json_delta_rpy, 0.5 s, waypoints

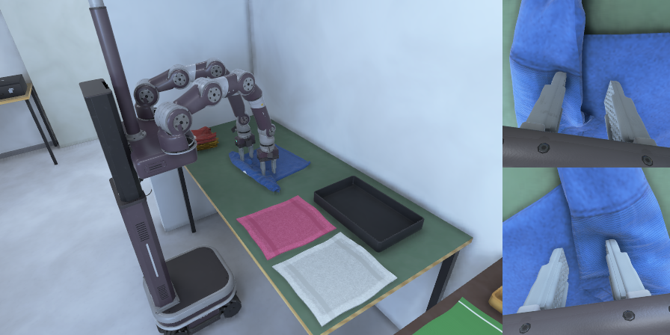R 485 -112 804, -1 0 -100, -97 24 1, 42. L 468 77 808, 1 0 -100, 100 -3 1, 44. Base. Camera -191 -1239 1629, 39 76 -52, 86 -50 -7

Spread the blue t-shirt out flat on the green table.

{"right": {"position": {"x": 0.1, "y": -0.3, "z": -4.6}}, "left": {"position": {"x": 0.0, "y": -0.2, "z": -6.5}}, "base": {"forward": -0.1, "left": 0.0, "turn_left": 0.0}}
